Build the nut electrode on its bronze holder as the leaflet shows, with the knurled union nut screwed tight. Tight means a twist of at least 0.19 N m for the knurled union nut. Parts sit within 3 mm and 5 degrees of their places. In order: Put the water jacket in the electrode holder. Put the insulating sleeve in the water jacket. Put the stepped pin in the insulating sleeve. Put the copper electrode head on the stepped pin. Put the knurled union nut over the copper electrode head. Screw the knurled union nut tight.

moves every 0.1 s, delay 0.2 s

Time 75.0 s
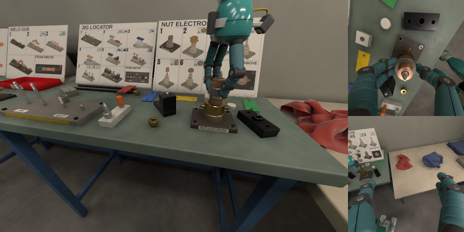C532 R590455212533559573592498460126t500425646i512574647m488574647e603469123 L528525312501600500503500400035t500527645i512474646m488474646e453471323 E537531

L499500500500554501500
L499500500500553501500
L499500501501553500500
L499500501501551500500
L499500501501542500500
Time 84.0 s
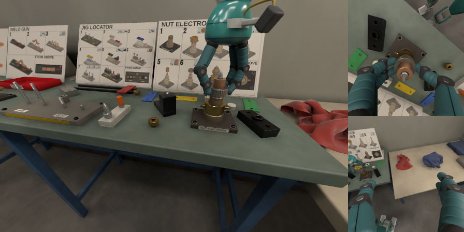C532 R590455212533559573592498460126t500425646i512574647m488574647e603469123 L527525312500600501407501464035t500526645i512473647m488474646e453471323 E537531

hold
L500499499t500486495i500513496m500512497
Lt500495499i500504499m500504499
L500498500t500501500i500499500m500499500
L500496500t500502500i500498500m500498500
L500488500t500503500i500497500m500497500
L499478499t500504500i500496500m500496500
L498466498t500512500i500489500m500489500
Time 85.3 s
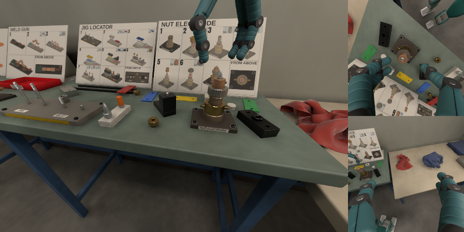C532 R590455212533559573592498460126t500425646i512574647m488574647e603469123 L524506310506600505407508464063t500540645i512461647m488461647e450462323 E537531

L486492488508500491500
L490495492505500494500
L496497496
hold
L500500500
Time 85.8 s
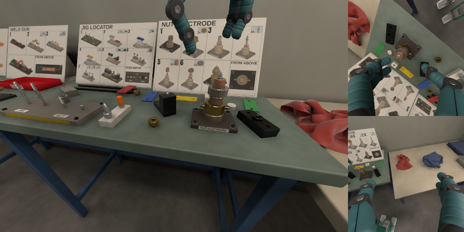C532 R590455212533559573592498460126t500425646i512574647m488574647e603469123 L517500304523595520410529467064t500541646i512460647m488460647e437459323 E537531

hold
hold
hold
hold
hold
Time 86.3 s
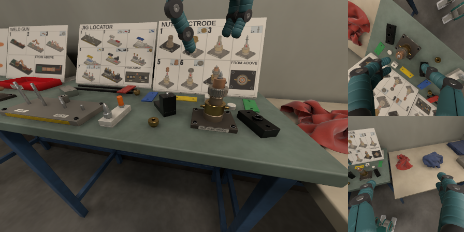C532 R590455212533559573592498460126t500425646i512574647m488574647e603469123 L517500304523595519410529467064t500541646i512460647m488460647e437459323 E537531

hold
hold
hold
hold
hold
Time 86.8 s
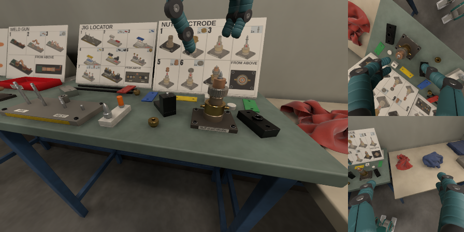C532 R590455212533559573592498460126t500425646i512574647m488574647e603469123 L517500304523595519410529467064t500541646i512460647m488460647e437459323 E537531

done
